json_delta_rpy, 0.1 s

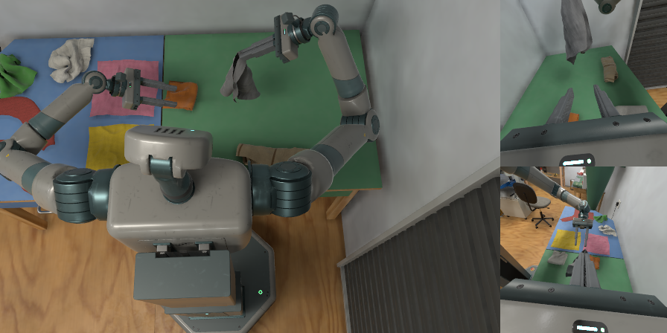R 535 -152 1251, 1 82 -58, 100 -1 0, 2. L 527 96 1028, 3 -88 -47, -100 -3 -2, 50. Base. Camera -215 -135 2357, 34 -2 -94, -3 -100 1

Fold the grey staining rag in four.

{"right": {"position": {"x": 2.4, "y": -0.1, "z": 0.1}, "rotation": {"roll": 0.0, "pitch": 0.1, "yaw": -2.0}, "grip": 0.00}, "left": {"position": {"x": 0.9, "y": -5.7, "z": 2.3}, "rotation": {"roll": -0.4, "pitch": -1.3, "yaw": 2.2}}}
